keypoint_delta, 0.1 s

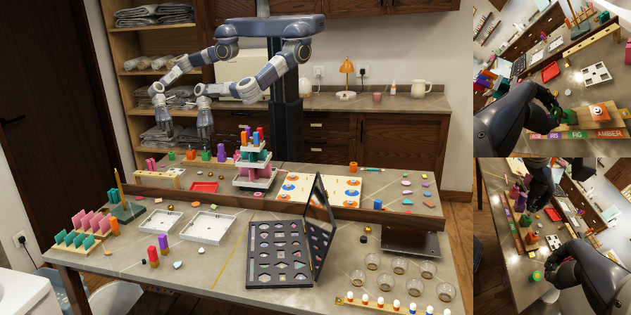R -389 619 1753, 2 100 -4, 33 -4 -94, 5, tips 15 35 124, 24 53 125, 6 56 125, -10 42 59, -22 40 54. L -210 625 1641, 2 100 -2, 1 2 100, 17, tips 15 -29 125, 25 -60 125, 6 -60 125, -10 -43 56, -22 -42 51. Base. Camera 752, -4 40 91, 100 9 0

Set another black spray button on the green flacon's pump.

R500500500501500496498500504t501506498i499496498m500499499r500500500l501500501 L498515498503499488503500518t502483495i498510496m500505498r500500500l500500500 B500500500
